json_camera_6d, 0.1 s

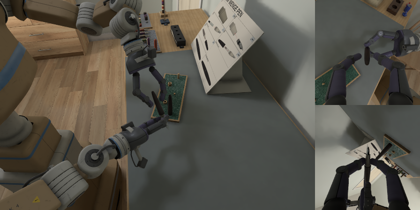R 16 42 576, 71 -38 59, -59 13 79, 6, tips 0 -11 146, 0 12 145. L -6 -17 572, 38 92 13, -75 39 -54, 29, tips 0 23 146, 0 -23 147. Base. Camera 560, -5 -69 -72
{"right": {"position": [0.016, 0.042, 0.576], "rotation": [0.383, 0.914, 0.132, -0.593, 0.134, 0.794], "gripper": 0.006, "thumb": [0.000, -0.011, 0.146], "index": [0.000, 0.012, 0.145]}, "left": {"position": [-0.006, -0.017, 0.572], "rotation": [0.543, -0.106, -0.833, -0.749, 0.387, -0.538], "gripper": 0.029, "thumb": [0.000, 0.023, 0.146], "index": [0.000, -0.023, 0.147]}, "base": [0.000, 0.000, 0.000]}

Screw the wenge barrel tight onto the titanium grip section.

{"right": {"position": [0.016, 0.042, 0.576], "rotation": [0.383, 0.915, 0.131, -0.593, 0.134, 0.794], "gripper": 0.000, "thumb": [0.000, 0.009, 0.136], "index": [0.000, -0.017, 0.128]}, "left": {"position": [-0.005, -0.017, 0.572], "rotation": [0.548, -0.108, -0.830, -0.746, 0.386, -0.543], "gripper": 0.021, "thumb": [0.000, 0.019, 0.146], "index": [0.000, -0.018, 0.147]}, "base": [0.000, 0.000, 0.000]}
